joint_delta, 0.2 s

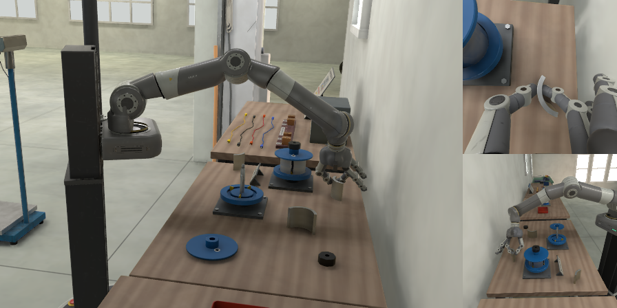R joints 8 66 -29 60 39 79 -48, 791 -151 885, 24 41 -88, 90 -43 5, 3, tips 0 -15 175, 30 107 171, 0 11 176, -30 107 171. Torso joints 780. Base. Camera -3 -1668 1508, 24 92 -31, 97 -24 4

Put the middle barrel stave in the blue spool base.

R499496500504499500499497t500516493i500495503m500476487r500495503 B500500500
